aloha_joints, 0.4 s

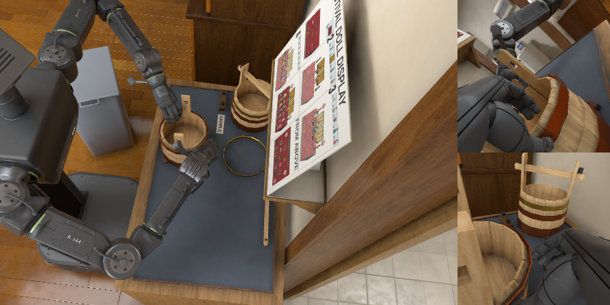R joints 64 21 -68 91 79 -55 30, 498 93 124, -37 41 -84, 75 67 -1, 56, tips 13 5 105, 17 74 105, 4 74 105, -11 74 102, -23 76 91. L joints 80 92 -99 138 97 -20 -30, 380 195 132, 26 -28 -92, -45 81 -37, 33, tips 13 -17 105, 17 -62 105, 4 -62 105, -11 -62 102, -23 -64 92. Torso joints 618. Base. Camera 571 -463 1183, 2 46 -89, 99 8 6
[1.404, 1.606, -1.729, 2.411, 1.699, -0.345, -0.527, 0.41, 0.013, -0.017, 0.105, 0.017, -0.062, 0.105, 0.004, -0.062, 0.105, -0.011, -0.062, 0.102, -0.023, -0.064, 0.092, 1.123, 0.369, -1.188, 1.595, 1.385, -0.968, 0.522, 0.70, 0.013, 0.005, 0.105, 0.017, 0.074, 0.105, 0.004, 0.074, 0.105, -0.011, 0.074, 0.102, -0.023, 0.076, 0.091, 0.618, 0.000, 0.000, 0.000]

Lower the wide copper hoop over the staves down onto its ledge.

[1.392, 1.587, -1.736, 2.405, 1.646, -0.332, -0.487, 0.22, 0.012, -0.021, 0.104, 0.017, -0.062, 0.105, 0.004, -0.062, 0.105, -0.011, -0.062, 0.102, -0.023, -0.064, 0.092, 1.110, 0.372, -1.189, 1.589, 1.384, -0.957, 0.508, 0.69, 0.015, 0.005, 0.105, 0.017, 0.073, 0.105, 0.003, 0.074, 0.105, -0.011, 0.074, 0.102, -0.023, 0.076, 0.092, 0.618, 0.000, 0.000, 0.000]
